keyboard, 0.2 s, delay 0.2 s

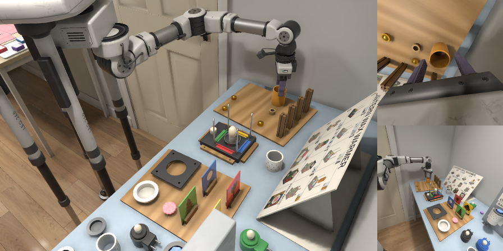R 302 670 940, 0 100 -1, 15 1 99, 69. Base. Camera 754, -6 66 75, 100 8 0

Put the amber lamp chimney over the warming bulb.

> f1 x40
